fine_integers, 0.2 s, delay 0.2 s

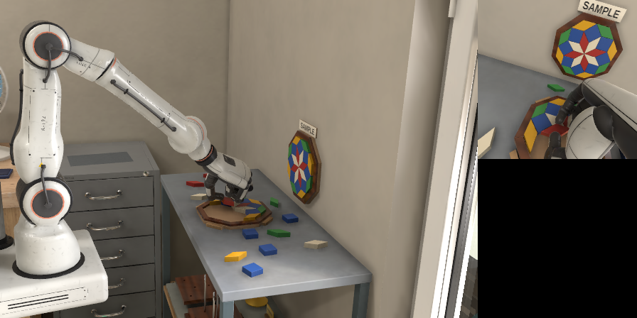R 580 94 36, 8 34 -94, 98 -21 0, 9, tips 24 43 154, 25 83 157, 9 63 89, -14 60 80, -31 59 72. Base. Camera -21 -1311 618, 39 87 -28, 92 -40 3
57967,9441,3605,-22508,-18165,-4105,862,2450,4344,15448,2548,8335,15731,929,6337,8940,-1443,6017,7984,-3110,5937,7247,0,0,0

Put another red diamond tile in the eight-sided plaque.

57904,9613,2976,-22414,-18082,-4202,0,2450,4844,15348,2648,7635,15331,929,6437,8840,-1474,6057,7941,-3051,5930,7245,-2,-11,0
